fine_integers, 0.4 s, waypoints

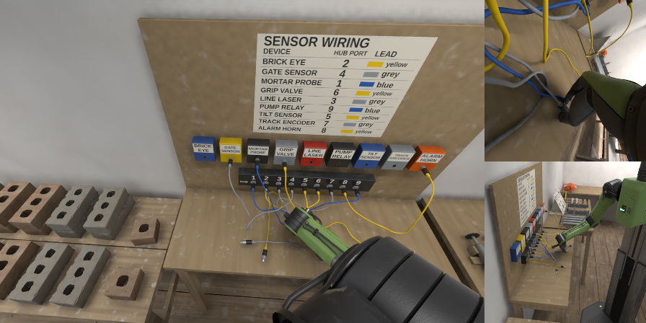R 205 -461 834, -40 10 -91, -28 -96 2, 8, tips 13 30 124, 16 63 124, 6 43 72, -10 40 64. Base. Head -34 46. Camera 116 -44 1625, 58 -39 -72, -56 -83 0
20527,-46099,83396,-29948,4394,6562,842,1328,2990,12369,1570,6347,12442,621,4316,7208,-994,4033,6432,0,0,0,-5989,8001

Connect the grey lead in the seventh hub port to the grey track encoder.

20332,-46133,83029,-29967,4392,6611,834,1464,2896,12376,1497,6469,12484,624,4314,6803,-994,4084,6048,-3,0,2,-5951,7977
